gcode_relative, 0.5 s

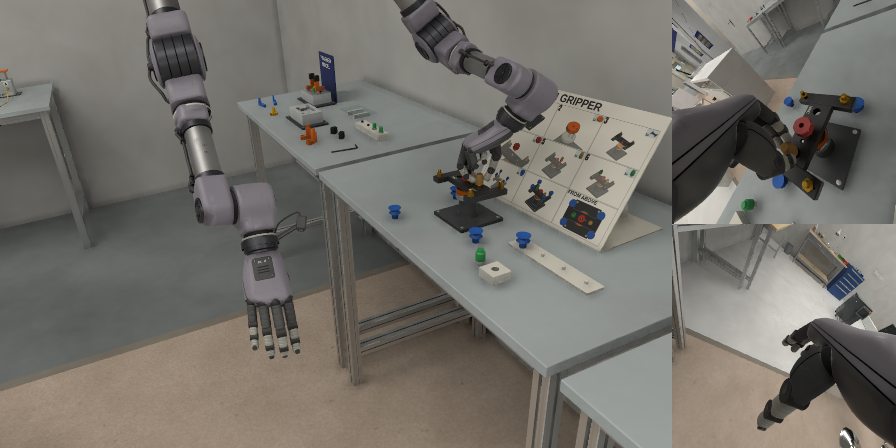R 616 -96 44, 0 0 -100, 100 0 0, 96, tips 15 -12 123, 26 105 124, 5 106 125, -16 106 122, -40 102 103. L 322 416 128, 0 0 -100, 46 89 0, 16, tips 15 -31 124, 22 -62 125, 5 -62 125, -12 -43 56, -28 -40 51. Base. Camera 1408 -143 640, -87 17 -46, 23 97 -8

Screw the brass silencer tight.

T2 G91 G1 X-0.4 Y-0.7 Z-0.4 A0.2 B0.0 C51.6 S18.8
T2 M100 (thumb) 0.3 3.0 0.4
T2 M100 (index) 0.1 -1.1 0.0
T2 M100 (middle) 0.0 -1.3 -0.1
